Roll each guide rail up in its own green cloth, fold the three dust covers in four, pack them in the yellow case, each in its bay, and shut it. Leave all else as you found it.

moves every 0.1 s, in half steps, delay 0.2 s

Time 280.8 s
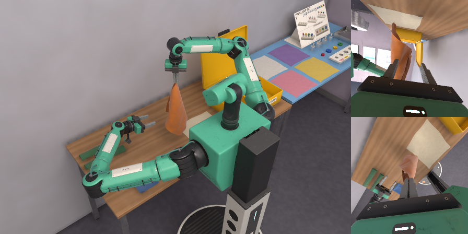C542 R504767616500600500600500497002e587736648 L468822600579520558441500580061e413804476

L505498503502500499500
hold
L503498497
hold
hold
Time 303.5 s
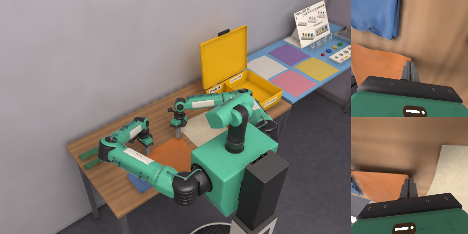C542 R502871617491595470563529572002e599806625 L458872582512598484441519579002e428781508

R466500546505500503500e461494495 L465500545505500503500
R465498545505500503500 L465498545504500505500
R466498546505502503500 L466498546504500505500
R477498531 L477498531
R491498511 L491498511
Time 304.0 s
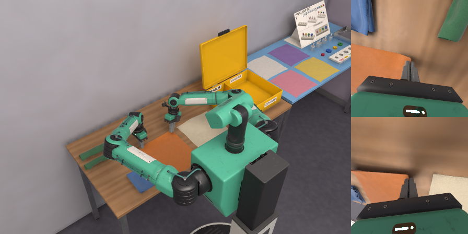C542 R493872630488596473562528573002e589805623 L448873595509599488441515579002e433785515

hold
hold
hold
hold
hold
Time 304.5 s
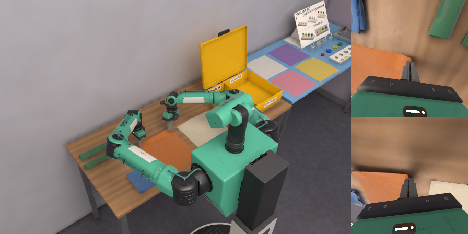C542 R491872632488596474562528573002e587805623 L447873597509599488441515579002e433785516

L499498498
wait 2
R508482493507492505500 L508482491507500505500e492480491
R515468487511486509500 L514468482511498506500
R518460481512486511500 L518460478511498506500
R517464480512486511500 L517466480509500508500
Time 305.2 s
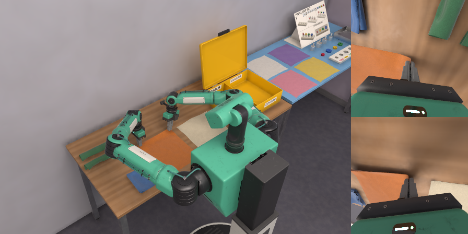C542 R492870631486596476558527577002e591803624 L447871596506599491440511580002e431781513

R515468481512484511500 L517470480509500508500
R515472481511484512500 L517472480511500506500
R516472478512484511500 L516472475512500508500e487470477
R517472477516484510500 L519472476511500509500e493468483
R519472476516484510500 L519472476511500509500e491470478
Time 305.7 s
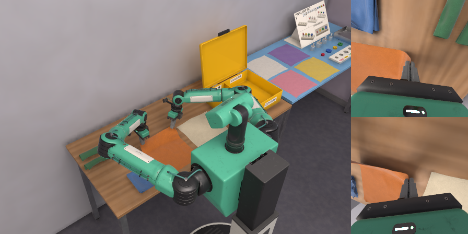C542 R497861626479597485544523587002e602800626 L452862591499600502440498580002e426772505

R520472474516484510500e531480505 L519474473512500508500
R519476473518484511500 L519476473514500509500
R519478473518484511500 L520480472512500511500
R520484472516482510500 L520486472511500509500
R520488472516482510500 L522490473512500508500
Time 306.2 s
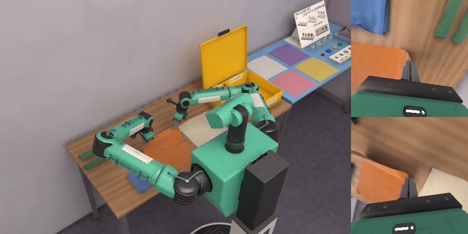C542 R502854619470595498528511595002e611796627 L457855584490599514441483579002e424764499

R520494472518482508500 L522494473512500508500
R522496470519480507500 L522496470511500509500
R522496470518480505500 L522498467511500509500
R523498469518480505500 L522500467511500509500e499494496
R523498469521478506500 L523500469509500508500e500492497
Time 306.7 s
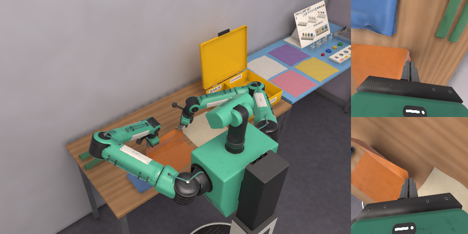C542 R507852612462592508510496599002e619795627 L463853577482595524443469576002e422761495

R523498469521478506500 L523498469509500508500
R523498469518480505500 L523500469511500509500
R522500467518480505500 L522500470512500508500
R522504467520482504500 L522504467511500506500
R522506467518484503500 L522506467508500506500
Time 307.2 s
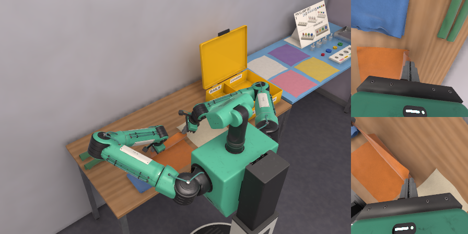C542 R514852603455588517491477597002e625795626 L469854568474590534446457572002e422761494

R525512468520484501500 L523512469508500506500
R526516469520484501500 L525518468509500508500e506520519
R523520469518484503500 L523522466509500508500e509522522
R523522469518484503500 L523524469509500508500
R522524470518484503500 L520526472508500506500
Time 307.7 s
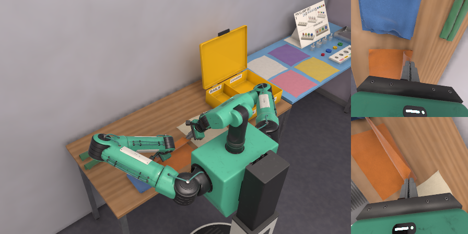C542 R520856595450583525477459588002e629799625 L475857560469585542449447568002e423765497

R519524470518484503500 L519524473508500506500
R517526471517488501500 L519526473508500506500
R517526474513490499500 L519528476507500505500
R517528477513490499500 L517532477504500505500
R517532477511492501500 L516534478504500505500
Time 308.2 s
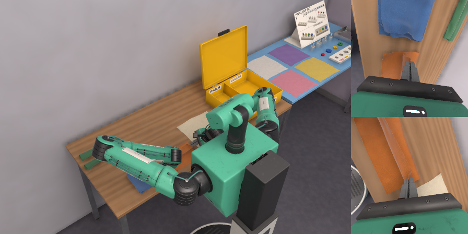C542 R525863587444577531466445577002e630805623 L481864552464579549452439563002e424776502

R516536478510492499500e500516497 L514536480505500503500e504556507
R513534481510492499500e490510498 L513534481505500503500e499568496
R507520486507494499500e492506499 L507520486e498548494
Re496502501
L502500499
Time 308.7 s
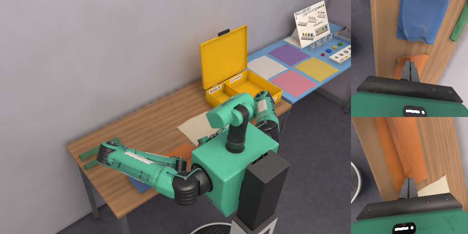C542 R529872582442574534460438568002e629810622 L485874547461576552454435561002e425790504

R500498500
hold
hold
hold
R500500500
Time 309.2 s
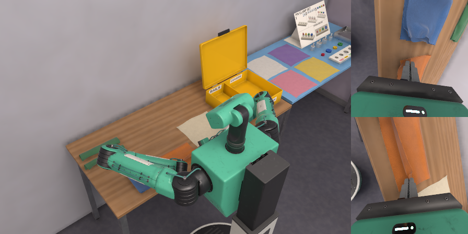C542 R529872582442574534460438567002e629810622 L485874547461576552454435561002e425790504

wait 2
R500498497
hold
R500498497497502500510 L500498497499500498510
R500500494493504498506 L500498497493500495506
R502500493489506496506 L500498497492500494500
R502500493486508496500 L502498496491500492504
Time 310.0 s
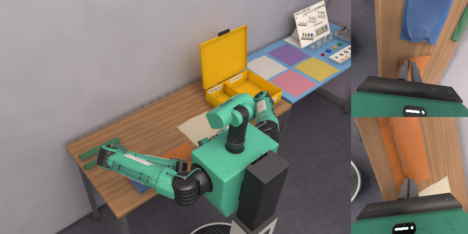C542 R529873582443575533461440570006e629810622 L485874547463578550453437562006e425789503

R503500495485510495504 L500498494489500494509
R505498493482512495500 L503500495488500492500
R506498492479512494505 L505500493486500491505
R506498492479512494500 L505498490486500491500
R506498492479514494505 L505496490488500489504
